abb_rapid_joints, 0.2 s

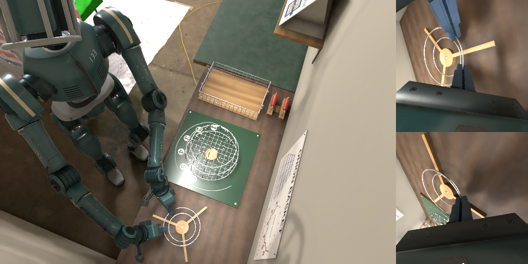R joints 54 13 -28 34 63 -68 -148, 658 -169 43, 26 53 -81, -50 -64 -58, 2. L joints 55 -11 -64 42 24 -54 -45, 628 -94 41, 55 -19 -82, -81 12 -57, 2. Torso joints 467. Base. Camera 830 -195 1297, -27 32 -91, 73 68 3
T_ROB_R: MoveAbsJ [54.2,13.2,-28.2,34.5,63.5,-67.8,-148.5], vmax, fine, tool0;
T_ROB_R: g_MoveTo 2.5;
T_ROB_L: MoveAbsJ [55.4,-10.7,-64.2,42.2,24.2,-53.5,-45.5], vmax, fine, tool0;
T_ROB_L: g_MoveTo 2.4;
Set_torso [466.5];
Set_base [0.0,0.0,0.0];

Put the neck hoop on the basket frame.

T_ROB_R: MoveAbsJ [53.0,14.7,-28.9,43.5,62.3,-71.4,-141.7], vmax, fine, tool0;
T_ROB_R: g_MoveTo 0.0;
T_ROB_L: MoveAbsJ [55.5,-6.0,-63.3,52.7,24.7,-60.3,-44.4], vmax, fine, tool0;
T_ROB_L: g_MoveTo 0.1;
